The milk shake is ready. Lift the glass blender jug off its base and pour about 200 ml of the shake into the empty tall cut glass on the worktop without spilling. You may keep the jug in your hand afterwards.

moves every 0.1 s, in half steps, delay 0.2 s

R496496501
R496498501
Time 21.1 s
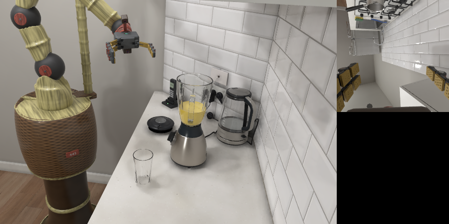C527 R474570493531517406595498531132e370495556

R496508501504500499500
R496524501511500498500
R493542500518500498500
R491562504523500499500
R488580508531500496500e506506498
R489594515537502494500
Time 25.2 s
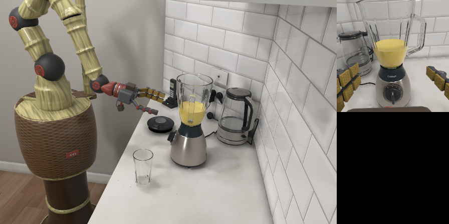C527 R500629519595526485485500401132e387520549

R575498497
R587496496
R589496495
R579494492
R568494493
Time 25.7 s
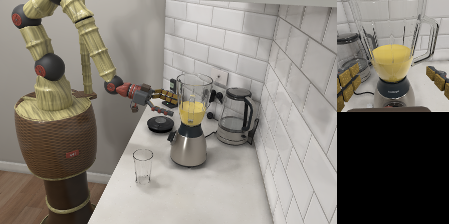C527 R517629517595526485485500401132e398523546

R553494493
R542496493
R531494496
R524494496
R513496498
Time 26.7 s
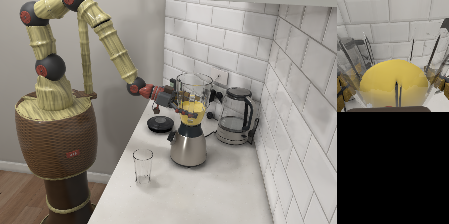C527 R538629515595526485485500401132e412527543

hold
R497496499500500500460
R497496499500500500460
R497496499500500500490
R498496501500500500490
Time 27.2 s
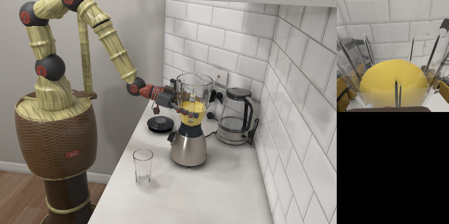C527 R538629515595526485485500401123e411527543

R498496501500500500490
R498492501
R498486501
R498474501
R498460501
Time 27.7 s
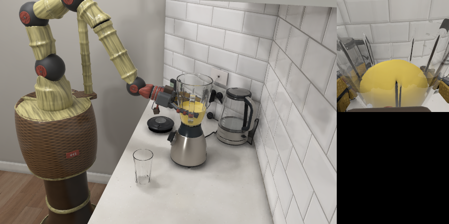C527 R538629515595526485485500401122e411527543

R497444499
R496434501
R494434502499500498500
R496444501
R497464499
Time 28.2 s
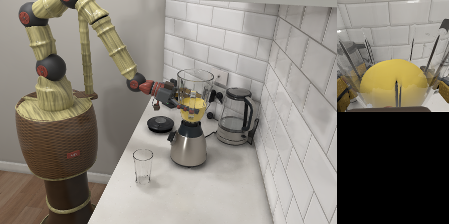C527 R538623515595526485485500401122e407524545

Re494512502
Re497516502
hold
hold
R494486502499500503500
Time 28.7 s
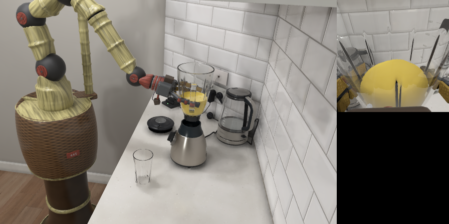C527 R538617515596525485485500401122e403522546

hold
R494488499
R490488492
R480486482497502502500
R467484469497504502500
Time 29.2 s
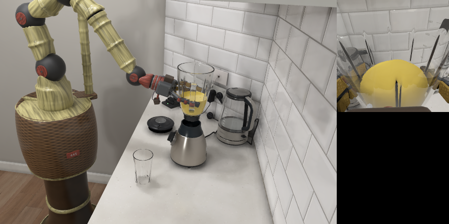C527 R538617515596526485485500401122e403522546

R455484456495506503500
R445482441492506503500
R440482430491508504500
R433482420489510505500
R427484414486510505500
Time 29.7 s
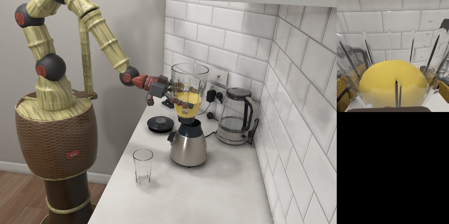C527 R530616506595526482482496402122e398520545

R423486412483510504500
R422490410483512507500
R424494409481512508500
R425498411481512508500
R424506414478512507500
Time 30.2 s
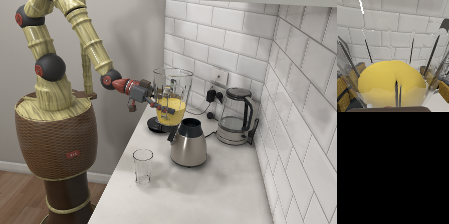C527 R513614484592525471475484405122e390518543

R424510414478514507500
R425518415478512510500
R428524419478512510500
R430532422477512513500
R431538424476512514500
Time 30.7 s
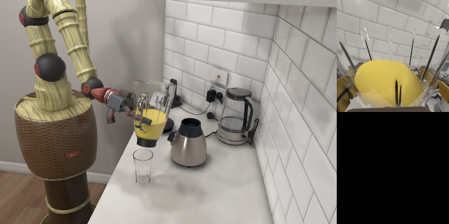C527 R495618462588524459468465412122e387520539

R435538426473512514500
R438544431473512514500
R444550439474512515500
R450556447474510515500
R457558459474508515500
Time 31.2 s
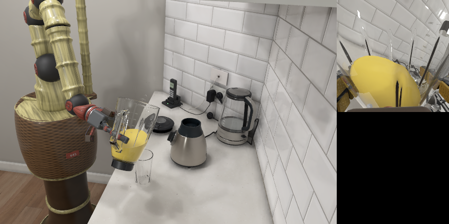C527 R479629443582521446466442426122e389528529

R463558467479508515500
R474552479482506512500
R482542488488504511500
R489528495491502508500
R493514500495502506500
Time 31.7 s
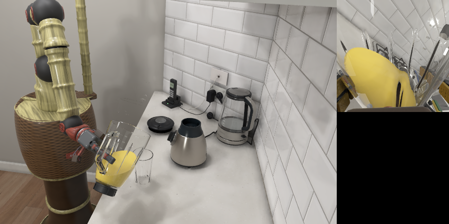C527 R470645432576516437469424442122e393540518

hold
hold
hold
hold
R497492499
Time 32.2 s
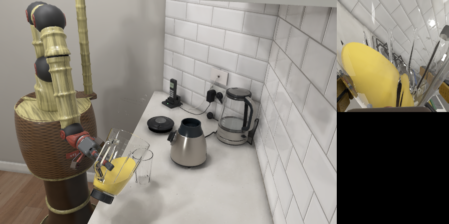C527 R469650432575516435470421447122e394545515

hold
R498490501498500504500
R498486504495500506500e508500487
R501486504490500507500
R502490503488500508500
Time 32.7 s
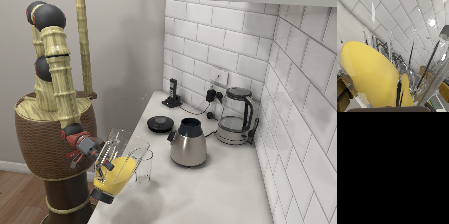C527 R469650431575516435471420447122e394545515

R503496505490500510500
R503496508488500508500
R503488505487500509500
R502484506487500509500
R501476504487498509500
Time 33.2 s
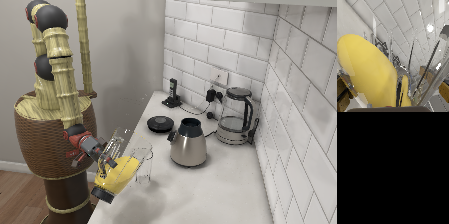C527 R470650432574513434476413456122e396546514

R498476504488498508500
R497476502490500507500
R498478501493500505500
R498480501493500505500
R498480501493500505500
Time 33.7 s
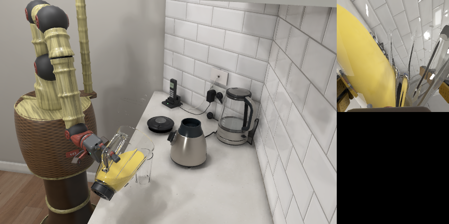C527 R471648433573510432482407467122e397545516

R497484502496500505500
hold
R497490502
R497490502500500500500
R498488501498500501500
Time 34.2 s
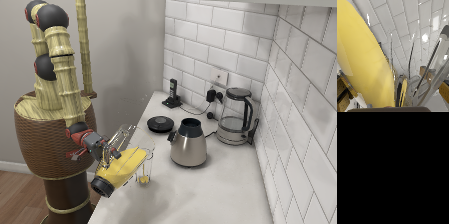C527 R471646433573509432485405472122e396545517

hold
hold
R497488502501500502500
R497488502499500503500
hold
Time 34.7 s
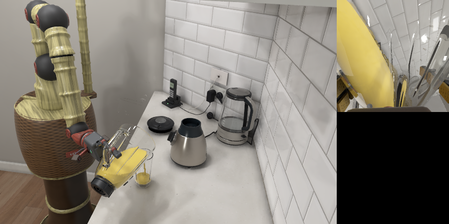C527 R471646433573508432485405473122e396545517

R496490501
R496488501501500502500
hold
hold
R497490502500500500500
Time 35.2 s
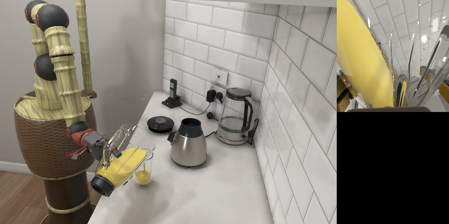C527 R471645433573508432486404474122e396545517

R497490502498500501500
R498488501
hold
R497488502501500502500
R497490502499500503500
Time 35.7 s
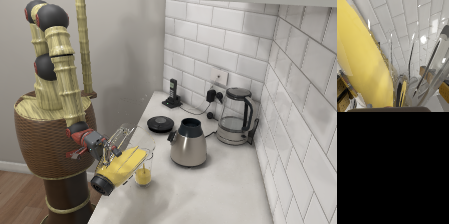C527 R471645433573507432487404476122e396545517

hold
hold
R496490501501500502500
R496488501
R496494501504500499500
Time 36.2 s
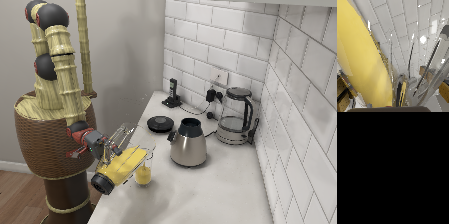C527 R472644434573507432487404477122e396544518

R494504499511500495500
R494510499514500493500
R495508496514500495500
R496500498509500499500
R496494501504500499500
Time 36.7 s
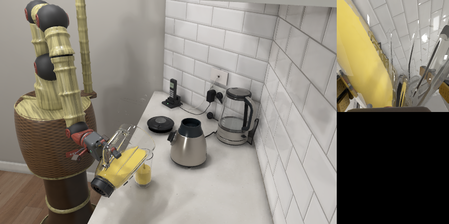C527 R471646433573508432484406471122e397545517

hold
hold
hold
hold
hold
